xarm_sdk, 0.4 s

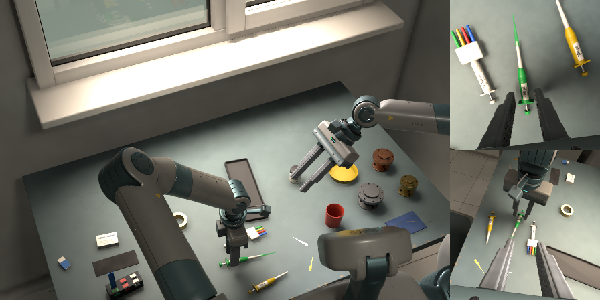R 546 -115 1000, -4 64 -76, 99 15 7, 36. L 512 84 788, 0 0 -100, -100 6 0, 32. Camera -414 412 2231, 66 -22 -72, -31 -95 0
right.set_servo_cartesian([545.8, -115.0, 999.8, 174.5, -39.9, 102.2])
right.set_gripper_position(239)
left.set_servo_cartesian([511.9, 84.3, 787.7, 179.9, 0.0, -93.3])
left.set_gripper_position(213)

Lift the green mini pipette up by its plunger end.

right.set_servo_cartesian([545.7, -115.3, 999.9, 174.5, -39.9, 102.2])
left.set_servo_cartesian([511.9, 85.5, 764.8, 180.0, -0.1, -93.2])
